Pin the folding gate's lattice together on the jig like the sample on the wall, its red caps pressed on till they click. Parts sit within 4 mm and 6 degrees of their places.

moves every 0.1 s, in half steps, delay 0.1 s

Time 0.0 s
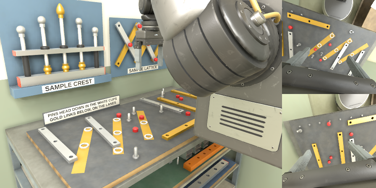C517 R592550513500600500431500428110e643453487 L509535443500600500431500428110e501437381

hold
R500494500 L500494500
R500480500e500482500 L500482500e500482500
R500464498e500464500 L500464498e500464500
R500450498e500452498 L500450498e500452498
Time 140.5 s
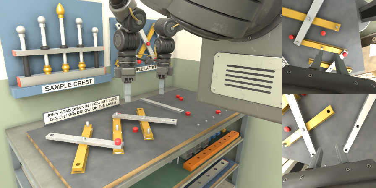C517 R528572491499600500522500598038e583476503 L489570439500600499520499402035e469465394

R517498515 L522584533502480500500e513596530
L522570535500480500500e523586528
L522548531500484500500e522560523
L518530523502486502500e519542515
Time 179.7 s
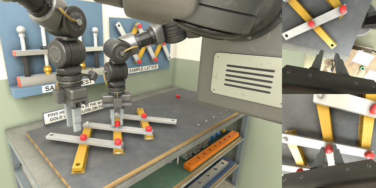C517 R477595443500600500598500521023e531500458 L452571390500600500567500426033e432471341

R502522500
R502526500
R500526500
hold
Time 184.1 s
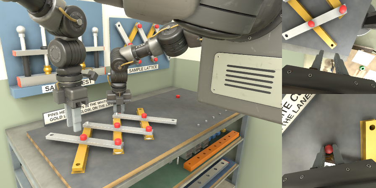C517 R474602486496598518598500521023e531509455 L452571390500600500567500426033e433471341

R500438490498496500500
R500428478498490500500
R499436462500484500500
R499454449500480498500
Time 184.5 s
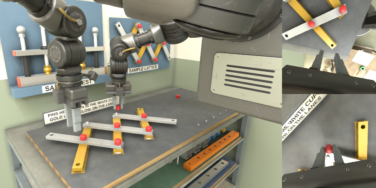C517 R474588482495598517596501528023e533496464 L452571390500600500567500426033e433471341

R497474450500480498500
R497488462500484500500
R498498478
hold
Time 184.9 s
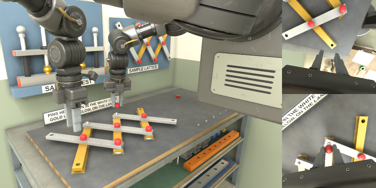C517 R473585474493598517592500538023e534491465 L452571390500600500567500426033e433471341

hold
hold
hold
R499510504
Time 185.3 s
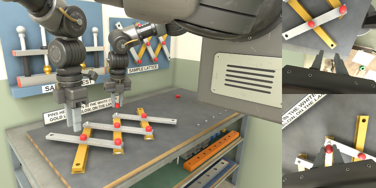C517 R473585474493598517592500538023e534491465 L452571390500600500567500426033e432471341

R498520511
R498528511
R499530506
R500528502
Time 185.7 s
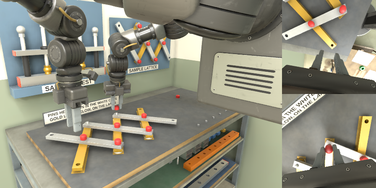C517 R473590475493598516593500538023e533496463 L452571390500600500567500426033e433471341

R500524500
R500520498
R500522498
R500524500
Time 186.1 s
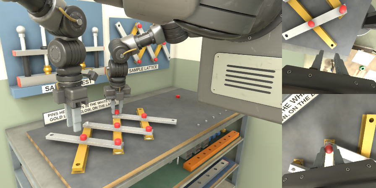C517 R473595475493598517593500538023e533499462 L452571390500600500567500426033e432471341

R500524500
R500526500
hold
R500528500
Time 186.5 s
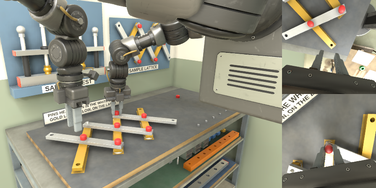C517 R473595475493598518593500538023e532500461 L453571389500600500567501426033e432471341

hold
hold
R502514500
R502504500496498499510
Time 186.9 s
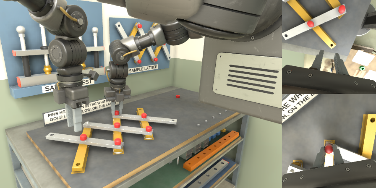C517 R473595475492598518593500538023e532500461 L452571390500600500567501426033e432471341

R502502500
R502502500498500498500
hold
R502494500
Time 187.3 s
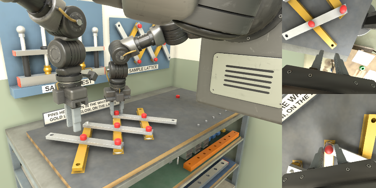C517 R473595475493598516592500538033e533500462 L452571390500600500567500426033e432471341

R507478507
R520464521502500502500
R542462543504500501503
R562470562507500503500e558456577
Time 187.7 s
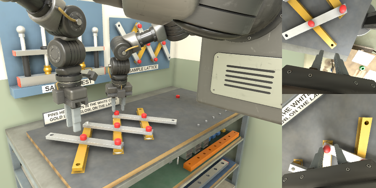C517 R477590480493598518592500538033e537494469 L452571390500600500567500426033e432471341

R576482574507500503500e565462580
R583492579507500503500
R583498583509500503500
R581500583509500503500
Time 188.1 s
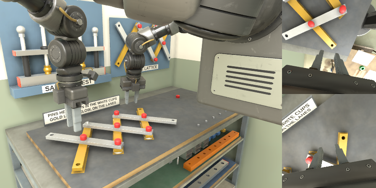C517 R493587496490597524592500538036e551488485 L452571390500600500567500426033e433471341

R583500583509500503500
R583500581509500505500
R583500583509500505500e591506555
R583498583509500503500
